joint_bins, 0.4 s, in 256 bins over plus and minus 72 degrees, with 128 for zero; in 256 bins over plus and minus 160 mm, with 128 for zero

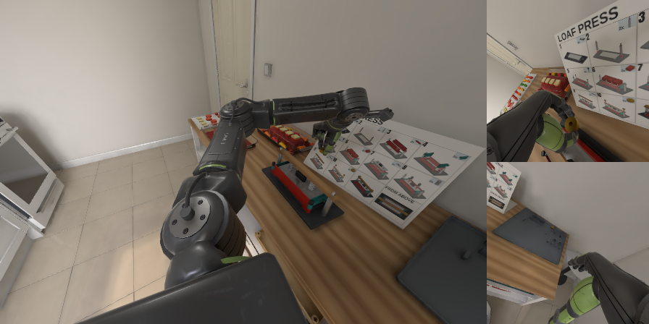R joints 155 72 -91 123 -68 107 -126, 281 -286 365, 0 0 -100, 100 0 0, 96, tips 15 -12 123, 21 106 124, 4 106 125, -12 107 122, -28 104 102. L joints 107 67 -96 95 60 -99 85, 502 467 172, 0 0 -100, -46 -89 0, 23, tips 15 -26 124, 24 -63 126, 6 -63 125, -10 -43 56, -22 -42 51. Torso joints 396. Base. Head 71 37. Camera 49 83 499, 26 75 -61, 94 -33 0

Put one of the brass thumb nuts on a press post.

128 128 128 128 128 128 128 255 128 128 128 128 128 128 128 128 128 128 128 128 128 128 128 129 128 129 120 127 124 129 20 128 128 128 128 128 128 128 128 128 128 128 128 128 128 128 128 128 128 128 128 128
